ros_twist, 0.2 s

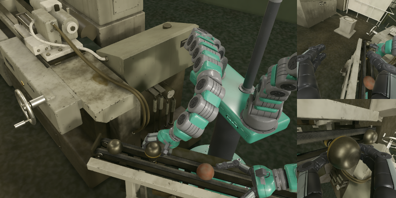R 644 204 89, 45 -38 -81, 61 -53 59, 51, tips 0 -38 145, 12 32 147, -12 30 147. L 574 544 278, 79 -50 -37, -46 -87 18, 99, tips 0 59 146, 12 -58 147, -12 -58 147. Camera 991 865 1066, -32 -66 -68, -90 43 1

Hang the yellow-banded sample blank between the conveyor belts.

right_twist: {linear: {x: 0.001, y: 0.004, z: -0.126}, angular: {x: 0.00, y: -0.01, z: -0.09}}
right_gripper: {position: 0.037}
right_thumb: {thumb_x: 0.000, thumb_y: 0.000, thumb_z: 0.000}
right_index: {index_x: 0.000, index_y: 0.000, index_z: 0.000}
right_middle: {middle_x: 0.000, middle_y: 0.000, middle_z: 0.000}
left_twist: {linear: {x: 0.000, y: 0.000, z: 0.000}, angular: {x: 0.00, y: 0.00, z: 0.00}}
left_gripper: {position: 0.100}
left_thumb: {thumb_x: 0.000, thumb_y: 0.000, thumb_z: 0.000}
left_index: {index_x: 0.000, index_y: 0.000, index_z: 0.000}
left_middle: {middle_x: 0.000, middle_y: 0.000, middle_z: 0.000}
